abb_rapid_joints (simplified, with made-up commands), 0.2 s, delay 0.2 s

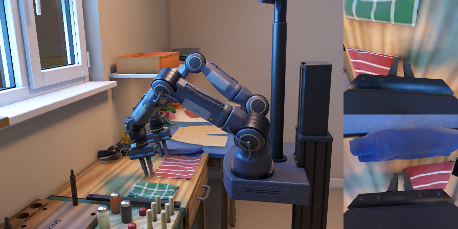R joints -16 55 -19 85 -4 56 -83, 493 -167 782, -22 0 -98, -98 0 22, 15. L joints -8 60 10 79 -27 63 -56, 497 61 782, -22 0 -98, 98 0 -22, 15. Torso joints 466. Base. Camera 41 1355 1353, 25 -94 -23, -97 -25 -4
T_ROB_R: MoveAbsJ [-15.7,54.6,-19.4,84.7,-4.0,56.4,-82.8], v10, fine, tool0;
T_ROB_R: g_MoveTo 14.5;
T_ROB_L: MoveAbsJ [-8.4,60.2,10.1,78.6,-27.3,62.8,-55.7], v10, fine, tool0;
T_ROB_L: g_MoveTo 14.7;
Set_torso [465.7];
Set_base [0.0,0.0,0.0];

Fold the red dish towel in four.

T_ROB_R: MoveAbsJ [-17.8,50.7,-20.5,88.6,-4.5,50.2,-82.6], v80, fine, tool0;
T_ROB_R: g_MoveTo 17.5;
T_ROB_L: MoveAbsJ [-10.0,56.2,8.9,82.7,-29.5,57.3,-52.7], v100, fine, tool0;
T_ROB_L: g_MoveTo 17.7;
